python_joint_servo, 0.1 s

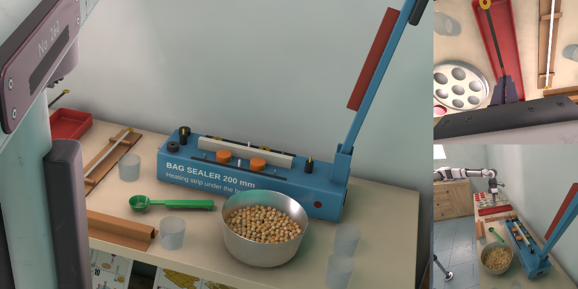R joints -56 90 90 100 -90 -90 -30, 753 60 108, -1 0 -100, -22 -98 0, 5. Torso joints 611. Base. Camera -300 -310 710, 85 0 -52, 4 -100 7
arm.servo_j([-0.984, 1.571, 1.573, 1.737, -1.579, -1.576, -0.531])
arm.gripper.move(0.005)
torso.move(0.611)
base.move(0.000, 0.000, 0.000)

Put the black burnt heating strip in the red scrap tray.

arm.servo_j([-0.982, 1.528, 1.607, 1.735, -1.530, -1.542, -0.533])
arm.gripper.move(0.000)
